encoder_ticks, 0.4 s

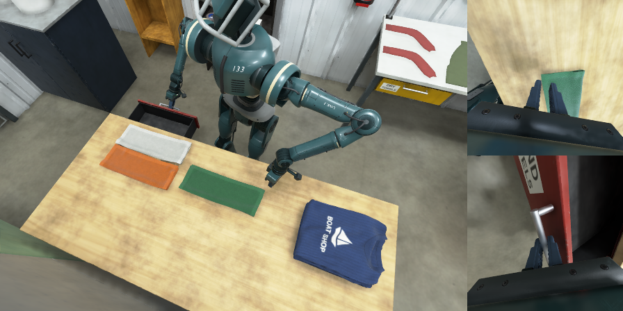R joints -57 53 3 94 -139 6 -95, 184 -486 727, 52 0 -86, 82 30 50, 12. L joints 43 100 -84 135 -124 51 139, 258 378 922, 17 0 -99, 99 0 17, 17. Torso joints 494. Base. Camera 652 517 1936, -34 -32 -88, -65 76 -3
1397,2653,2077,3113,472,2115,962,12,2541,3182,1097,3589,633,2625,3625,17,494,0,0,2048

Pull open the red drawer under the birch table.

1351,2659,2096,3119,463,2123,980,0,2541,3183,1097,3590,633,2625,3625,17,493,0,0,2048
